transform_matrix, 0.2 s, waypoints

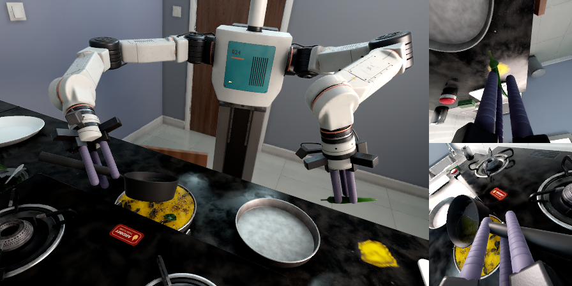R 833 -268 140, 60 61 -53, 80 -46 38, 33. L 725 281 126, 7 40 -91, -96 28 5, 20. Camera 1270 8 518, -87 -9 -49, -15 98 10
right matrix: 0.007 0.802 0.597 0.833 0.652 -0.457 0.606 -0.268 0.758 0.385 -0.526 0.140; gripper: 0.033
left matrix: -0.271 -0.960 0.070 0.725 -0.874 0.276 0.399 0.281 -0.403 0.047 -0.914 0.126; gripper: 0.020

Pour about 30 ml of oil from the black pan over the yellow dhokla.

right matrix: -0.083 0.756 0.649 0.829 0.640 -0.459 0.616 -0.269 0.764 0.466 -0.446 0.139; gripper: 0.000
left matrix: -0.264 -0.962 0.070 0.725 -0.878 0.270 0.395 0.280 -0.399 0.043 -0.916 0.126; gripper: 0.017
